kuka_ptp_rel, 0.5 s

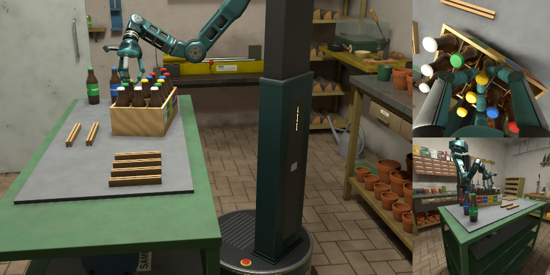R joints -46 34 89 56 -100 123, 323 437 1043, -15 22 -96, 56 -78 -27, 20, tips 0 -16 152, 17 10 152, -17 10 152. Torso joints 761. Base. Camera -983 1428 1422, 63 -69 -36, -74 -67 -1

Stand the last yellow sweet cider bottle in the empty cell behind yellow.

PTP_REL {A1 -0.04, A2 0.10, A3 -0.15, A4 -0.03, A5 0.06, A6 -0.03}
GRIP(25.0)
SET_thumb({thumb_x 0.0, thumb_y -21.3, thumb_z 10.5})
SET_index({index_x 29.3, index_y 15.8, index_z 17.6})
SET_middle({middle_x -29.8, middle_y 13.8, middle_z 17.6})
